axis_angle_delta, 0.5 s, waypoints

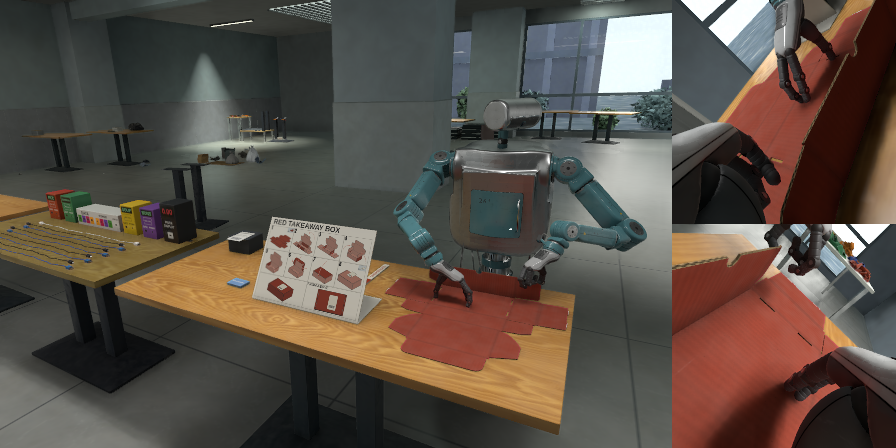R 578 -59 765, 1 2 -100, 10 100 2, 96, tips 16 -8 123, 21 106 124, 4 106 125. L 468 175 801, 7 -5 -100, -84 54 -9, 26, tips 17 -19 106, 16 -75 108, 6 -43 74. Base. Camera 1944 251 1451, -84 -46 -29, -47 88 -3

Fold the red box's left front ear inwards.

right position: -0.2 -0.2 -1.0; rotation: -0.91 0.41 0.04 1.9; gripper: 8.4; thumb: -0.1 0.2 0.1; index: 0.0 0.0 0.0; middle: -0.1 -0.4 0.2
left position: 0.1 0.2 -0.1; rotation: 0.04 0.67 -0.74 0.3; gripper: 2.6; thumb: 0.0 0.0 0.0; index: 0.0 0.0 0.0; middle: 0.0 0.0 0.0
base: 0.0 0.0 0.0
